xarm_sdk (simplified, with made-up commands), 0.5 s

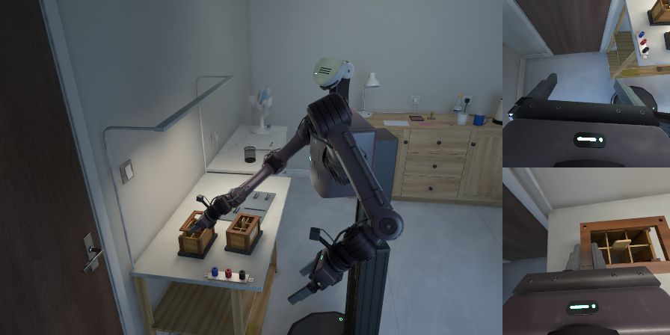R 643 -125 149, 71 -22 -67, -30 -95 0, 19. L 269 511 377, 65 -21 -73, -38 -92 -8, 110. Base. Camera 394 1252 1055, -2 -91 -41, -100 4 -4
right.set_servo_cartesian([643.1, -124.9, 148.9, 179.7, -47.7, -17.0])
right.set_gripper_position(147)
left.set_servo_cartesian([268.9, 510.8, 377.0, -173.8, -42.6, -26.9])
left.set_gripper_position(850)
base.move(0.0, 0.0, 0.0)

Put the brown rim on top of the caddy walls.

right.set_servo_cartesian([650.9, -129.4, 145.3, 179.5, -47.7, -16.9])
right.set_gripper_position(0)
left.set_servo_cartesian([269.2, 511.4, 376.6, -173.9, -42.5, -26.8])
